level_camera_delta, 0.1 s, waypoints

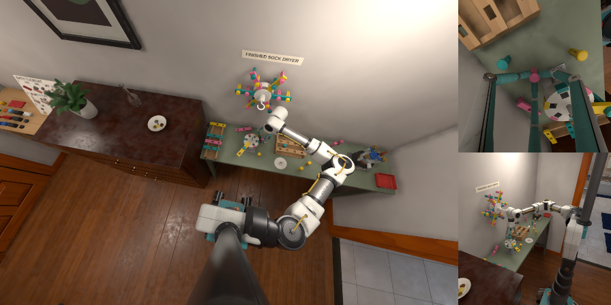R 231 979 479, -10 100 1, -91 -9 -39, 17, tips 0 -16 198, 13 8 199, -12 7 199. Base. Camera 1853, 0 93 36, 100 0 0

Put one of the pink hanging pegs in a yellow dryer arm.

R498442474499478496485t500518494i477486489m523486489 B500500500
